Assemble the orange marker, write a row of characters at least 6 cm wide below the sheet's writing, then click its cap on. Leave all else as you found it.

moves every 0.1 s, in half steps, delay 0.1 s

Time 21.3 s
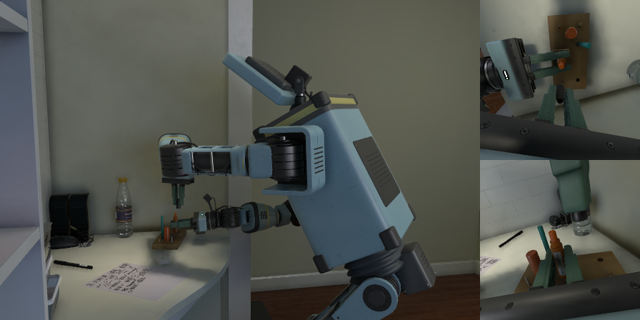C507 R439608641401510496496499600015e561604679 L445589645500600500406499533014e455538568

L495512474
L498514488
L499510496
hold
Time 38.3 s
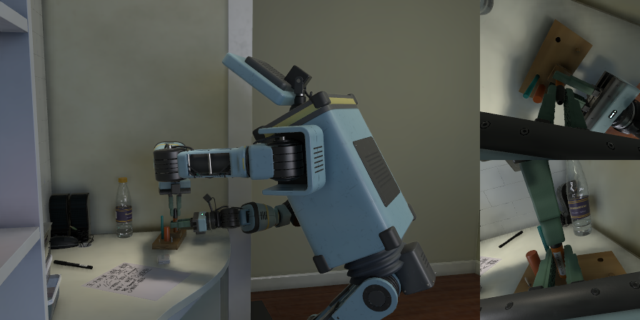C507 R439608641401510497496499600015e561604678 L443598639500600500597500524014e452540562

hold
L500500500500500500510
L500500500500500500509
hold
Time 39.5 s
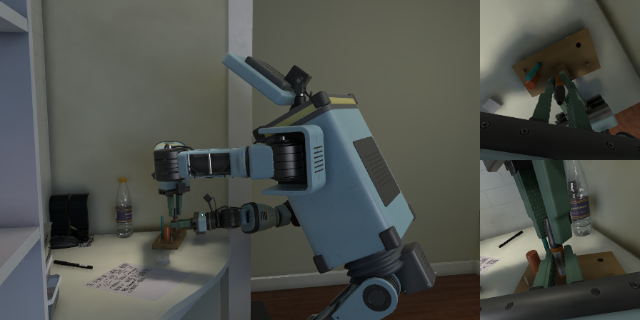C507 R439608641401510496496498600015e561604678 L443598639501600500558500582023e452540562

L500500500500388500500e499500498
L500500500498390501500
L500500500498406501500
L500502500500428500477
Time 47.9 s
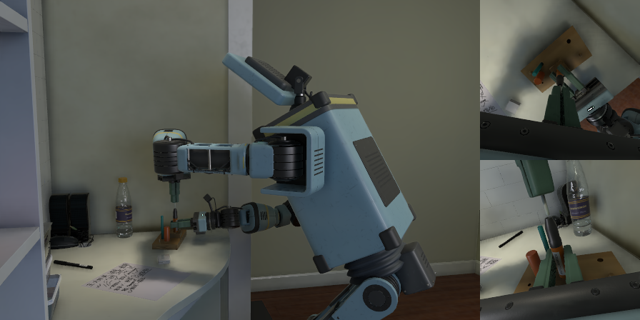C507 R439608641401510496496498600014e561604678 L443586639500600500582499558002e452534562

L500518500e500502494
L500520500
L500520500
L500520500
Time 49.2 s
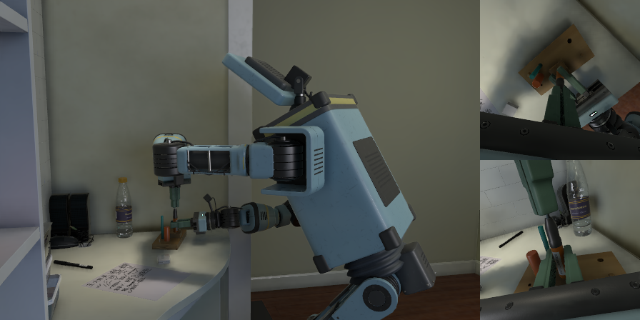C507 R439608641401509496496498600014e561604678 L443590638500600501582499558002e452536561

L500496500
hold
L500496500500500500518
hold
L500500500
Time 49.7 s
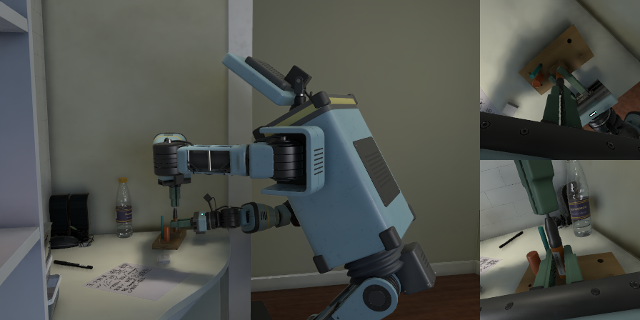C507 R439608641401510496496498600014e561604678 L443589638500600501582499557012e452536561

hold
R500498500 L500500500
R500492500 L500488500
R500484500 L500474500
R500476500 L500464500
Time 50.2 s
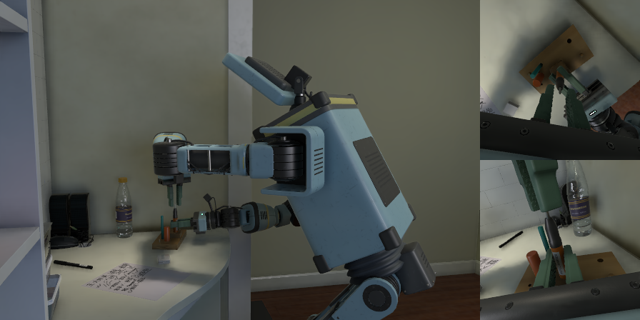C507 R439607641401510496496498600014e561604679 L443588638500600501582500557020e452535561

R501472502 L500458500
R501472502 L500456500
R500472500 L500458500
R499472498 L500458500e502474499
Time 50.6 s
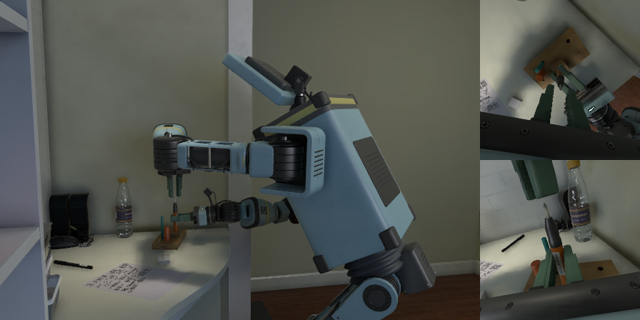C507 R439602641401510497496498600014e559602681 L443579638500600501582500558020e452531561

R502476499496498499500 L502466499e502476499
R503480497473494496500 L507476489504502501500
R502484495447492495500 L514488480510504503500
R504492492427490491500 L519502468512504504500
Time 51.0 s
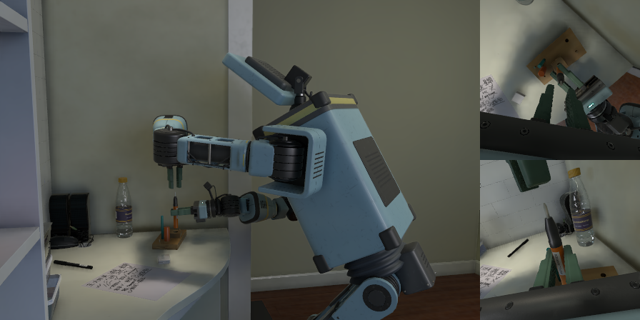C507 R439596641401510494495507600014e558600684 L444572638500600502582499557020e452527560

R505496490415488487500 L524514464516504505500
R502502489408488479500 L529524461519504506500
R500506487404492474500 L530530458519504506500
R498508488404496467500 L531538460520504508500
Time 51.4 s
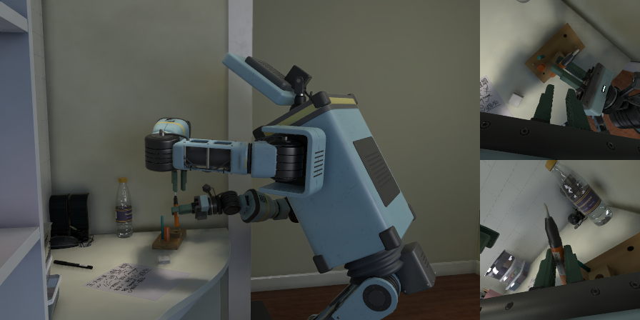C507 R440595638403512479492565575014e561601683 L449574630496599514584496554020e449530545

R498510488404498461500 L529544462523504511500
R497508491407500456500e492502488 L529550467523504511500e504530427
R496506493410504448500 L527554474524502513500
R500504494415506443500 L521556482526502514500
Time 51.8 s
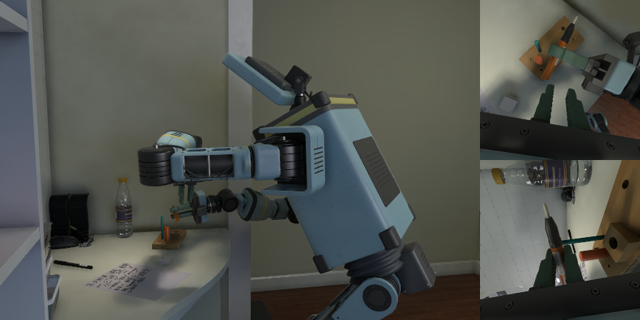C507 R439597636407518468515598512014e560602681 L456584622489595530586494551020e449537529

R507500496418508439500 L514556491524502515500
R513498494423510436500 L506556498522500516500
R516498492429512436500 L498554507523500517540
R520496491436516437500 L493550511524500519540
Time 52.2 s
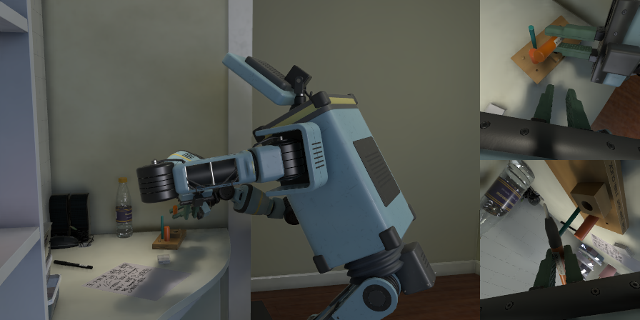C507 R440598635416535457553569452014e557602677 L459596619478585547587495549020e451547518

R522498490444520441500 L490542514521498518540
R520498491455520448500 L490534514516498516540
R516498492464518457500 L492526513513498513537
R508498497481510475500 L496514508
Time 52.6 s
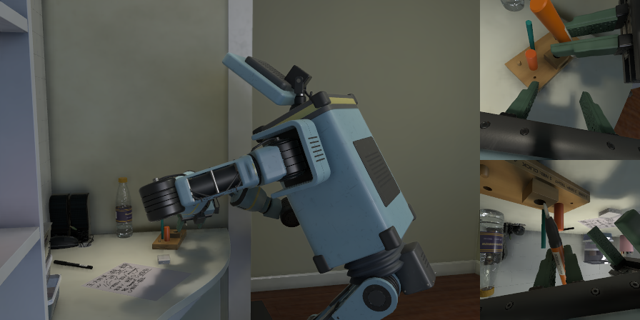C507 R445597632428548450563515424014e553603671 L457606622468574559587499549073e454557515

R502500499 L499504503503500503500
L498500501501500502500
R500500500500500500500
hold
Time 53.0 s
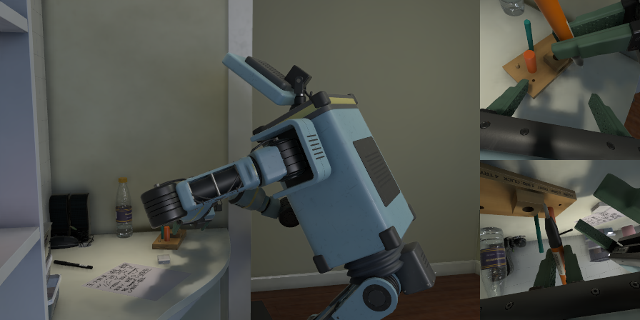C507 R446597632431552449560501420014e552603670 L456607623465570562587500550096e455559515

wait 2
B499500502
B499501504
B499502507
B499503509
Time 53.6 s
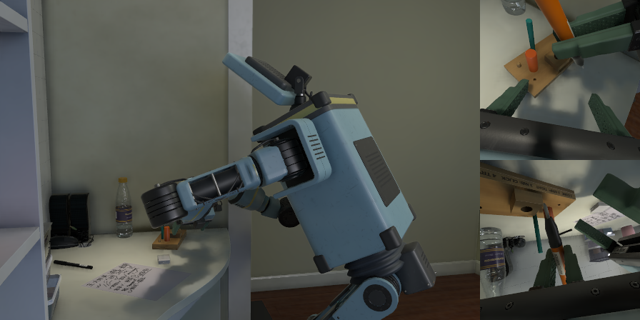C507 R446597631432552448561501420014e552603669 L456607622464571561587500550096e456559514

B499504510
B498504511
B498504513
B498505515
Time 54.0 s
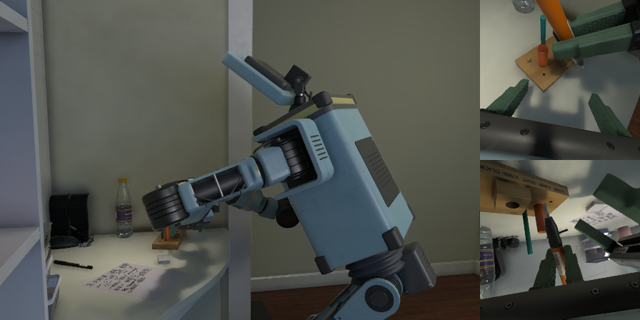C507 R444597625433552446563501422014e549603667 L455607617463571560585500553096e458559509

B498506516
B498506516
B498505516
B497505517
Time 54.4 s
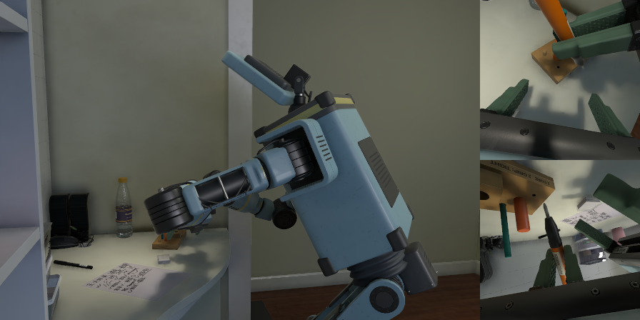C507 R442597616436552443567501425014e544603663 L453607608460571558582500557096e461559501

B497506517
B498506516
B498505515
B498505515
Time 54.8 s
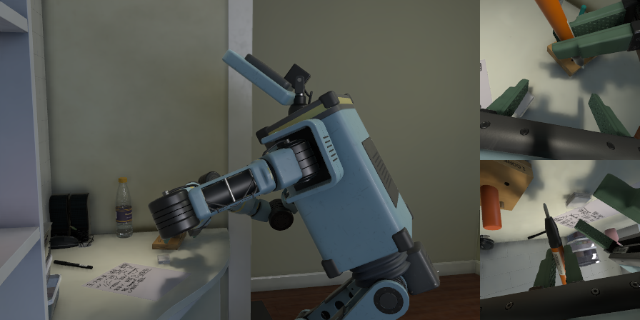C507 R441597606439552440570501429014e540603658 L452607599457571556579500561096e465559492

B498505514
B498504512
B498503510
B499503509
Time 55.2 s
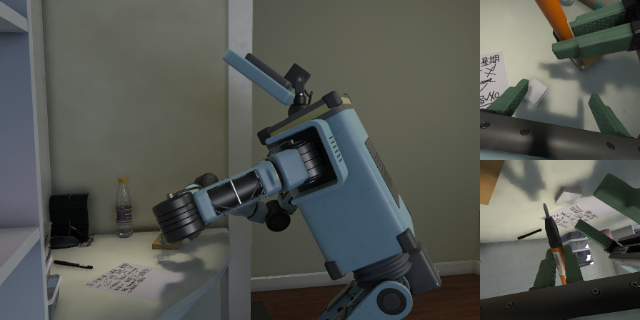C507 R439597598442552438573501432014e537603654 L451607592454571554577500564096e469559485

B499502507
B499502505
hold
hold
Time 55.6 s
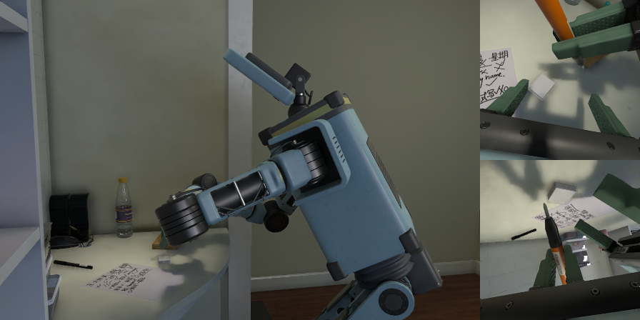C507 R439597594443552436575501434014e535603652 L451607588453571553575500566096e471559482

B500500502
B500501504
B499502506
B499503508
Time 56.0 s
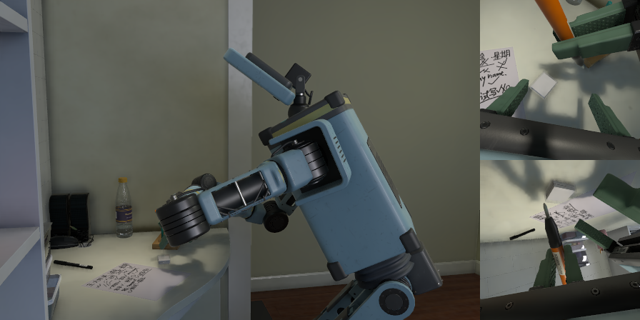C507 R439597593443552436575501434014e535603652 L451607587453571553575500566096e472559481

B499504510
B498504512
B498504513
B498505515
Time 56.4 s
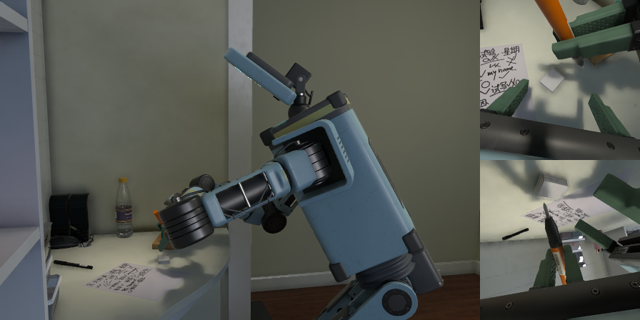C507 R438597587445552434577501436014e533603649 L450608581451571551573500569096e475559476

B498505516
B498506516
B497506516
B497506517
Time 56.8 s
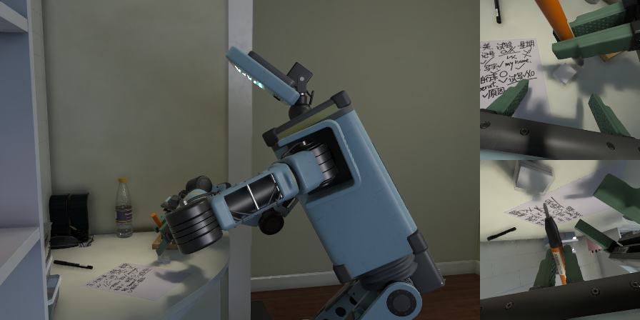C507 R438597578448552432580501440014e529603644 L450607573449571549569500572096e480559469

B498505517
B498505516
B498505515
B498505515
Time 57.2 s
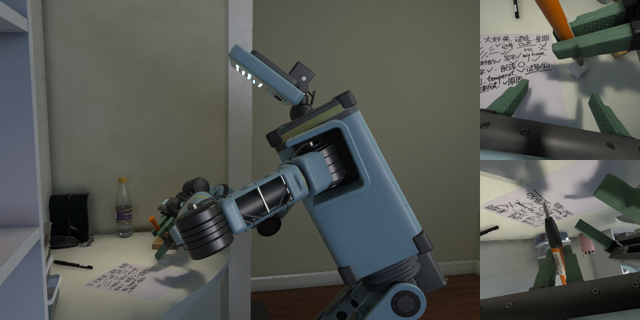C507 R438597569452552429583501444014e526603639 L451607564447571546566500575096e485559461

B498505514
B498504512
B498503510
B499503508
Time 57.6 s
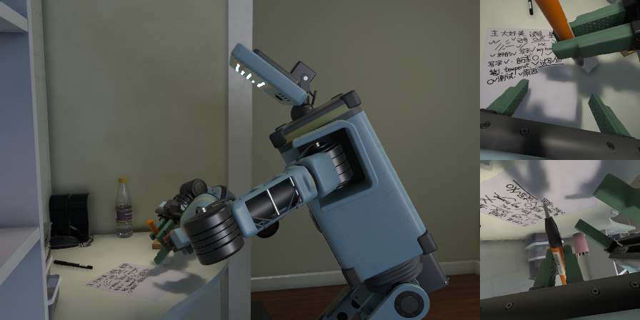C507 R439597560455552427585501448014e523603634 L452607556445571544562500578096e490559455

B499502506
B499502504
B500501503
hold
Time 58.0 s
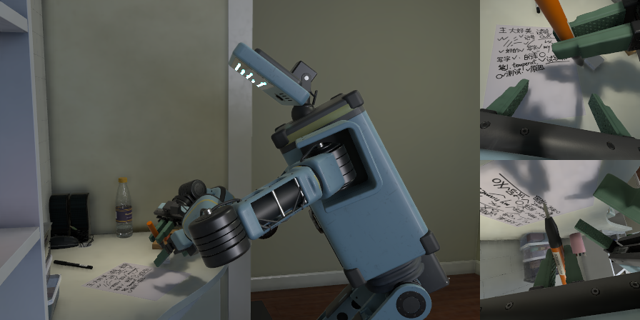C507 R439597556457552426586501450014e522603632 L452607552444571543561500579096e493559452

B500501503
B499502506
B498503510
B498504512
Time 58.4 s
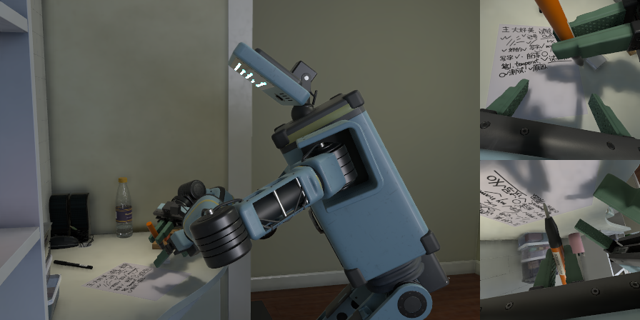C507 R439597555457552426587501451014e522603631 L452607551443571542560500580096e494559451

B498505514
B498505515
B498506516
B498506516
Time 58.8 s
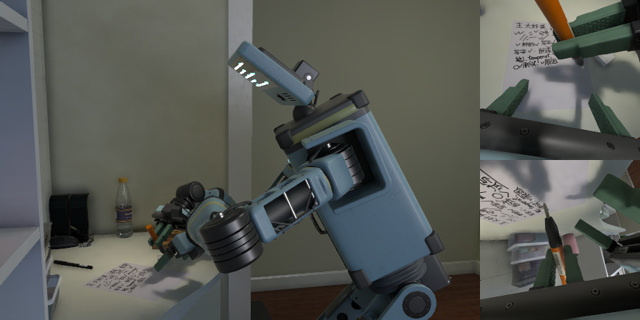C507 R441597547460552424589501454014e519603627 L454607543442571540557500582096e500559445

B498505515
B498504514
B498504512
B498503509
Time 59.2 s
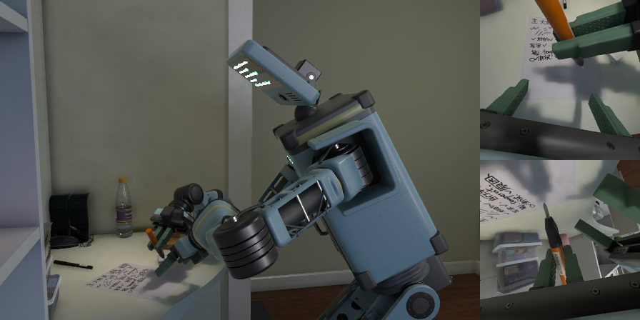C507 R442597538464552422591501458014e517603621 L455607535440571537553500585096e506559439

B499502506
hold
hold
hold
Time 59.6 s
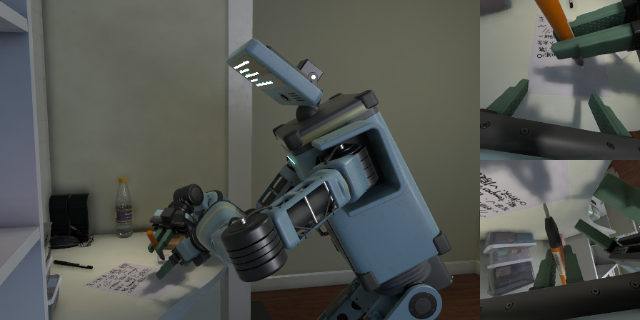C507 R443597534466552422592501460014e516603619 L456607531439571536551500586096e509559437

hold
L500500500
R493504503500502500500 L495502503502500502500
R487508506500506500500 L489504506503500505500
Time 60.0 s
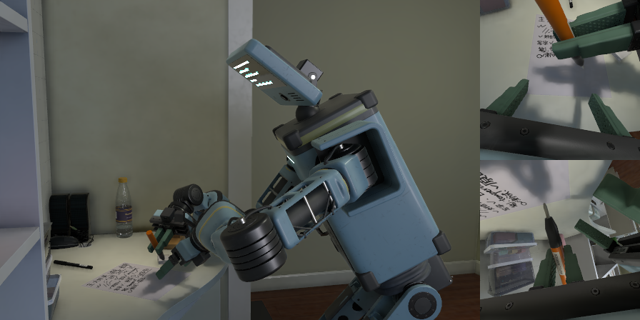C507 R443597534465552422592501460014e516603619 L456607532439570536551500586096e509559437

R482510507500508498500 L484506509505498507500
R480512507500508498500 L480508510504498509500
R478514508502510500500 L477512512504496509500
R476518508502510500500 L479518512505496507500
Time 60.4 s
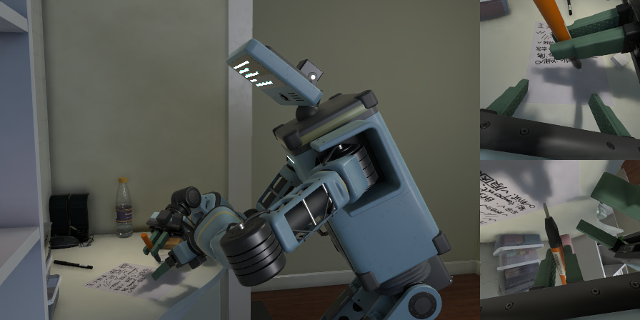C507 R439599536461552424589500455014e516603619 L452609534435566537550500587096e508562439

R478524508500510500500 L482532511505494507500
R480530508498510500500 L484544507503494505500
R485540505498508500500 L491550504
R489546502 L496548501500498500500
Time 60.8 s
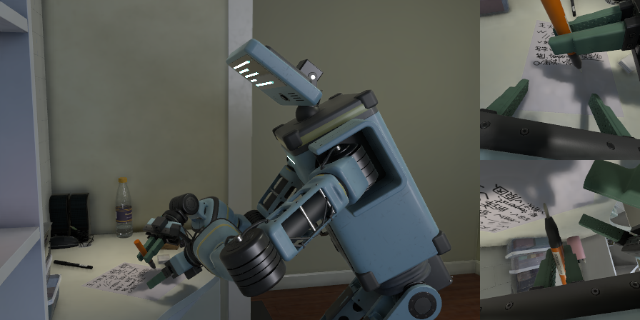C507 R434605538456552427586500448014e518603618 L448617536431562537547499589096e509568442

R496530501500502502500 L500530500
hold
L502510498
hold
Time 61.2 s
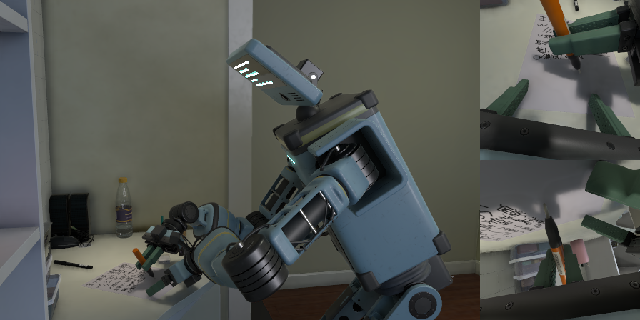C507 R434610538454552428585501447014e520605618 L448621536430561537546500589096e509572444

R500502500
R500512500498500498500 L502512498
R498524502 L502514498
R498518502
hold
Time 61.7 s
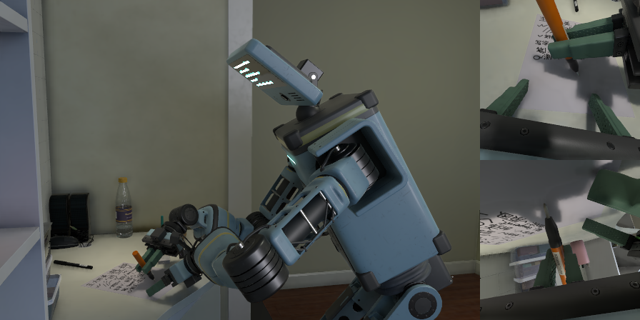C507 R434612538455551427585499447014e520605618 L448621536429561537546500589096e510572444

hold
R494508499
R493504495
R494502489
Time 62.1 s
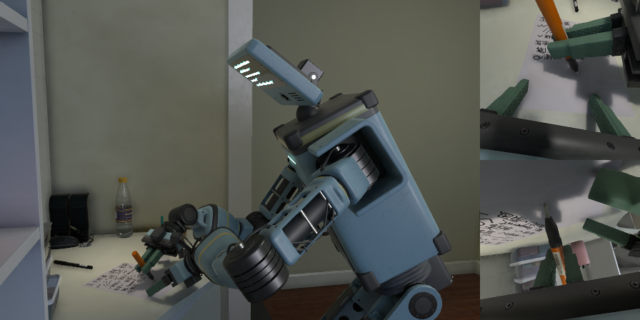C507 R433612538455552427585499447014e520605618 L448621536429561537546500589096e510572444

R499502486
R505502487
R510502490
R514502492
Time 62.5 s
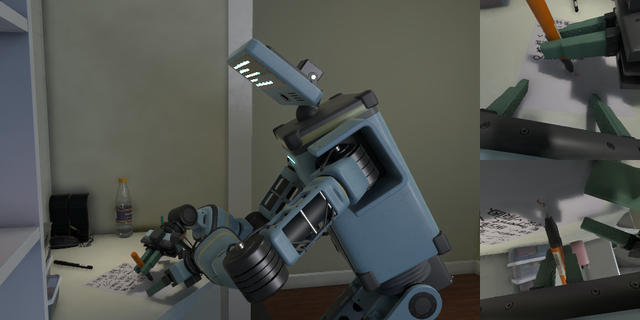C507 R433612535455552427585500447014e519604617 L448621536429561537546500589096e510572444

R515502497
R514502503
R511502508
R504502509
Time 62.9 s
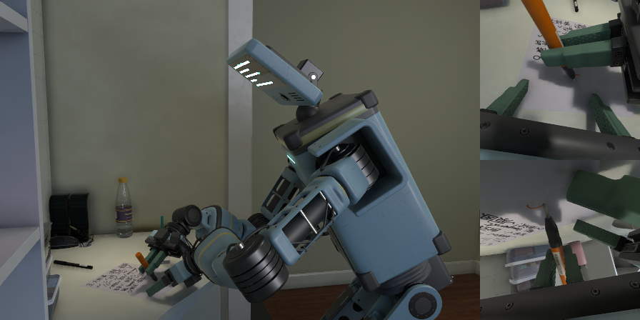C507 R437612535455552427585500447014e522606617 L448621536429561537546500589096e510572444

R500502510
R497498507
R495494507
R487494516
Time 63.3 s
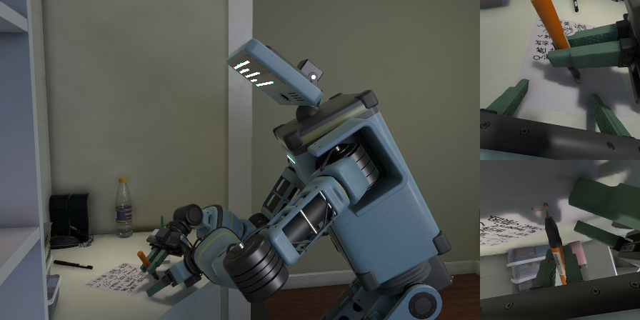C507 R437612537455552427585499447014e522606618 L448621536429561537546500589096e510572444

R481498525
R484506519
R493508507
R498506498
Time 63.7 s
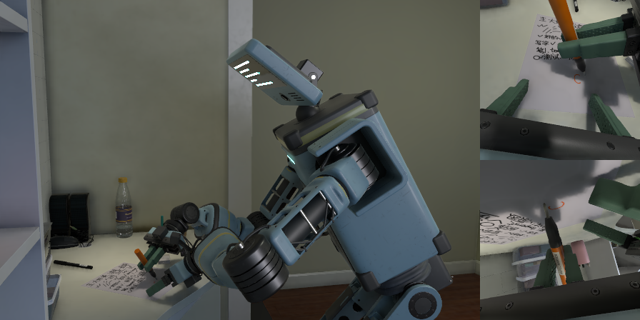C507 R434612541455552427585499447014e521605621 L448621536429561537546500589096e510572444

R501504492
R507504487
R510502488
R516502493
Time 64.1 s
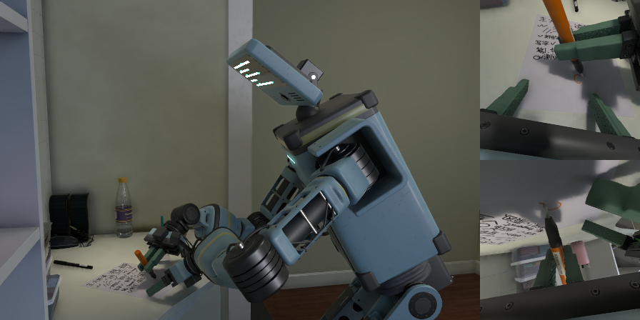C507 R435612539455552427585500447014e521605620 L448621536429561537546500589096e510572444

R517502497
R514504503
R509504506
R502504509
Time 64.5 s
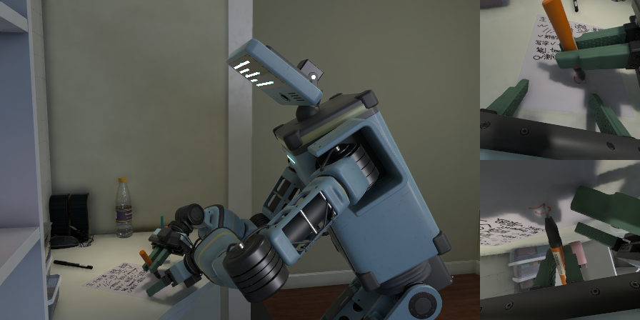C507 R438612539455552427585500447014e523607620 L448621536429561537546500589096e510572444

R496502511
R490502512
R484504511
R480504507
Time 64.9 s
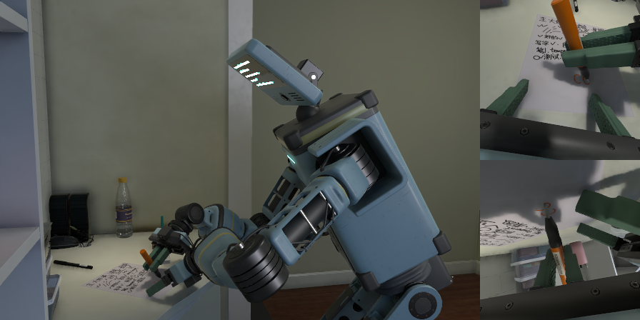C507 R438612541455552427585499447014e523607622 L448621536429561537546500589096e510572444

R482504501
R485502495
R489502494
R493502495
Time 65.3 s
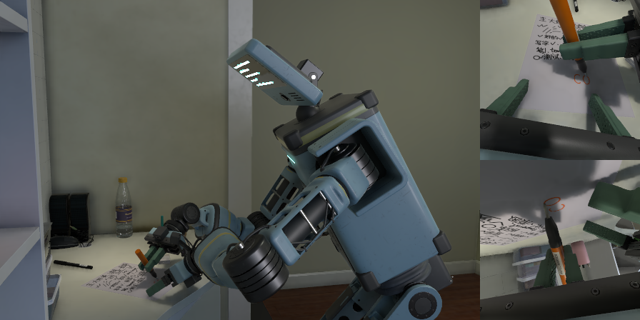C507 R434612541455552427585499447014e521605621 L448621536429561537546500589096e510572444

hold
hold
hold
R498498500
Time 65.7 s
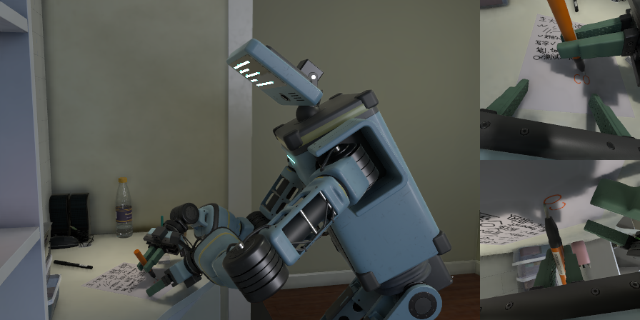C507 R434612541455552427585499447014e520605621 L448621536429561537546500589096e510572444

R500494502
R502494511
R505498517
R503504515
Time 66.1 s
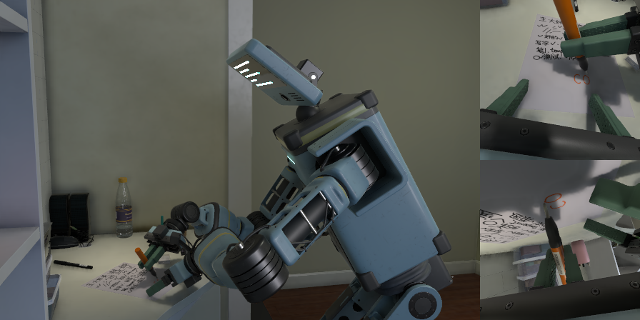C507 R435611542455552427585500447014e521605622 L448621536429561537546500589096e510572444

R503508507
R509506498
R518502493
R520502492
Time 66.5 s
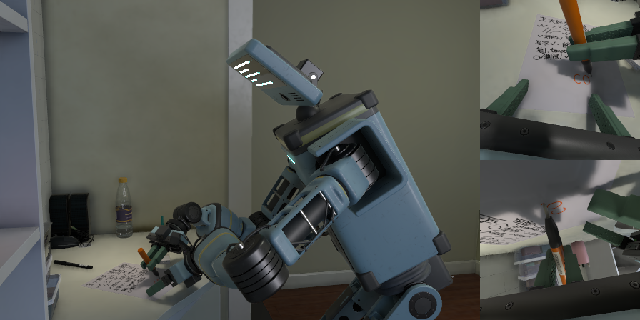C507 R436612543455552427585500447014e522606623 L448621536429561537546500589096e510572444

R518502491
R511502496
R506502503
R504502511
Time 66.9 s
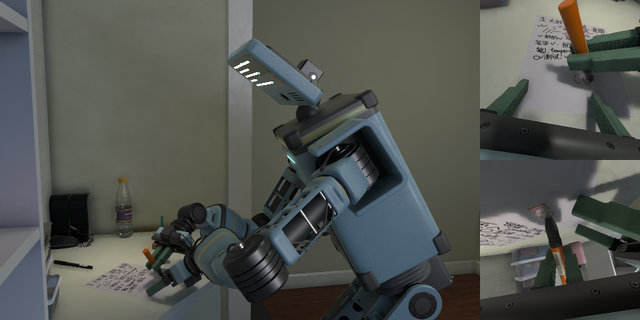C507 R440612542455552427585500447014e525607623 L448621536429561537546500589096e510572444

R505502517e509504508
R501498514e505502505
R496494509e497498504
R485494515e490494508
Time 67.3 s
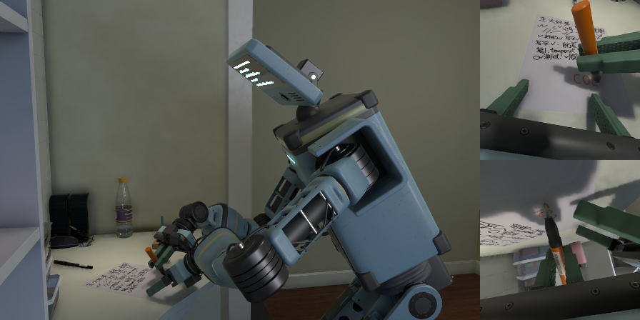C507 R441612545455552427585500447014e526608625 L448621536429561537546500589096e510572444

R477498526e487492514
R482506521
R493510507
R499508496
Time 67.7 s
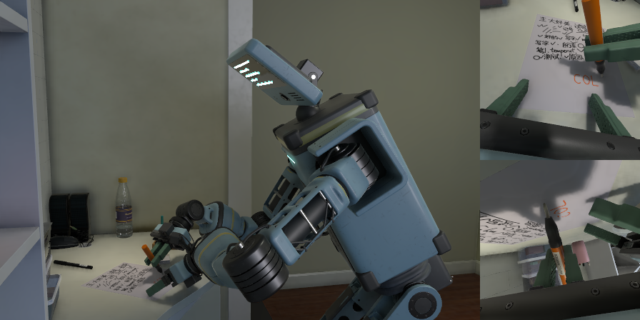C507 R437612549455552427585500447014e524607627 L448621536429561537546500589096e510572444

R502504490
R506502489
R510502490
R516502493
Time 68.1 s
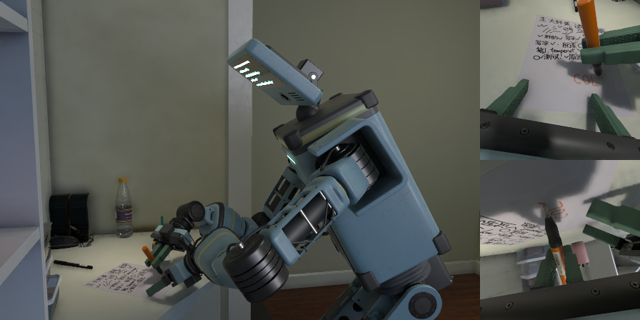C507 R438612547455552427585500447014e525607626 L448621536429561537546500589096e510572444

R517502497
R512502502
R507504505
R502504511
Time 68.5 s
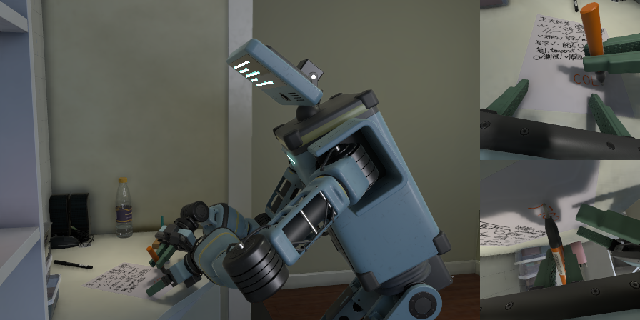C507 R441612547455552427585500447014e527608626 L448621536429561537546500589096e510572444

R497502514
R490502512
R484504509
R481502505
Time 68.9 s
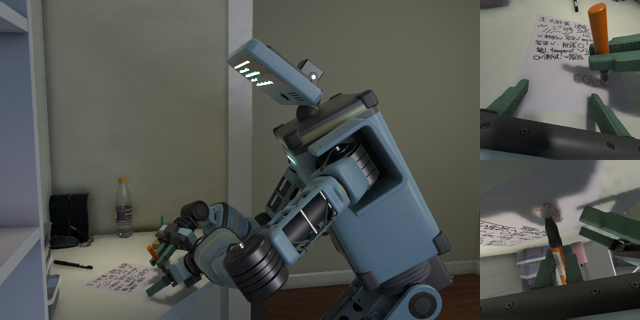C507 R441612549455552427585499447014e527608628 L448621536429561537546500589096e510572444

R482502501
R484502497
R489502494
R495498495
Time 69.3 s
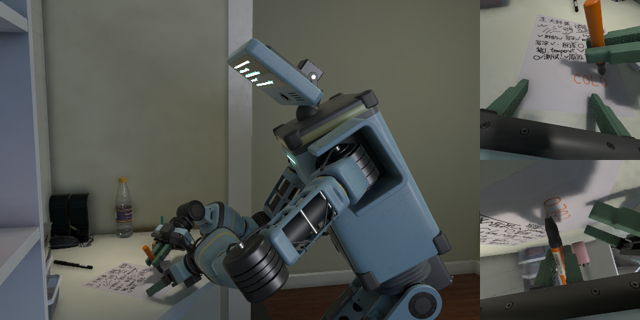C507 R438612549455552427585499447014e525607628 L448621536429561537546500589096e510572444

R502494498
R518494503
R531498508
R526504505
